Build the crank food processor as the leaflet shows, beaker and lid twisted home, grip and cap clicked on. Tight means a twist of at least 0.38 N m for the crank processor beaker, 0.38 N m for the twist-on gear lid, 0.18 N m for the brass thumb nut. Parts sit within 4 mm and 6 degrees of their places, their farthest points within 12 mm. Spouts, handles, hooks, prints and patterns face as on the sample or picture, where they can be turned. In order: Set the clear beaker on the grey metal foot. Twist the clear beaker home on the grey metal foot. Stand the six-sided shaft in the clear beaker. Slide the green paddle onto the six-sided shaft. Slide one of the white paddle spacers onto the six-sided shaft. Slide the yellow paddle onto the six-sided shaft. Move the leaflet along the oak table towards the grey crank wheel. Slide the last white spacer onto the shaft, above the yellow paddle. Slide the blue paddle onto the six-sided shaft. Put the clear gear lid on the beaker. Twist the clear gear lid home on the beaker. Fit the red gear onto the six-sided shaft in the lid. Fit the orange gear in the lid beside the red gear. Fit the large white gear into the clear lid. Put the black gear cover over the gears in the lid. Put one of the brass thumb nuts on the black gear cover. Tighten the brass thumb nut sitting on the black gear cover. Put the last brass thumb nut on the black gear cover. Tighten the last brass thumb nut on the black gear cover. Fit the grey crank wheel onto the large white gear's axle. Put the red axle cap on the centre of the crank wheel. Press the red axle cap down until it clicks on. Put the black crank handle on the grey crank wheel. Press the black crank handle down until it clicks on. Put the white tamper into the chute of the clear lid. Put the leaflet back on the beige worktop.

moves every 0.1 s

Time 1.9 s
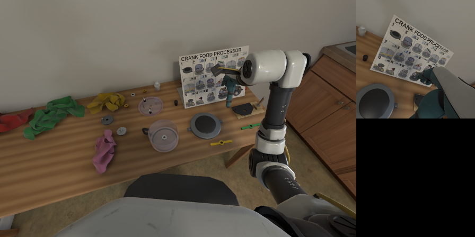C556 R548601346500600500506500600096t515488623i521606624m504606625r487607622l472604602e571614279 E504556

R499498499
hold
Ri501500500r500489501l500498501
R498499499i502500500m501500500r500458494l502476507
Ri502500500m502500500r502437467l506446496
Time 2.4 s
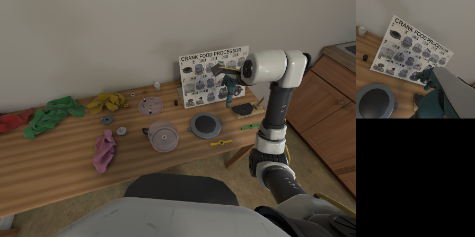C556 R548601346500600500506500600096t515488623i523605624m505606625r487576620l473589608e571613279 E504556

Rm502500500r503450448l507439468
Rl505462455
Rl501489465
Rl500500486
Rt500501500i500499500m500499500r500501495l500501494
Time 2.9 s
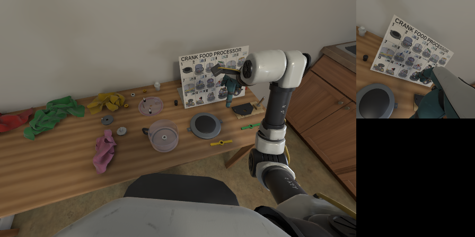C556 R548601346500600500506500600096t515488623i523605624m506606625r490539570l478538563e571614279 E504556

R499497499t500512501i500485501m500488500
R499496500
R499496500t500514501i501487500m500488500r500500499
Rt500512500i501489500m500488500
Rt500513500i500488500m500488500
